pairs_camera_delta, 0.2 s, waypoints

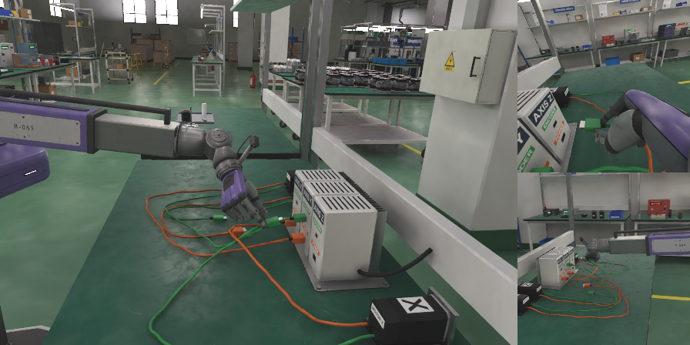R 12 107 866, 65 75 7, -25 30 -92, 0, tips 16 39 122, 15 67 123, 7 33 75, -8 30 68, -17 31 60. Base. Camera 499, 4 -95 -32

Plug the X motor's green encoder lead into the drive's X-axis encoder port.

position x=-13 y=-34 z=+92 rotation rx=-0.2 ry=+0.4 rz=-0.4 thumb thumb_x=+1 thumb_y=+11 thumb_z=-4 index index_x=+2 index_y=-13 index_z=-2 middle middle_x=+0 middle_y=-1 middle_z=-4 ring ring_x=+0 ring_y=-1 ring_z=-5 little little_x=+1 little_y=+0 little_z=-2 | base forward=+0 left=+1 turn_left=+0.0
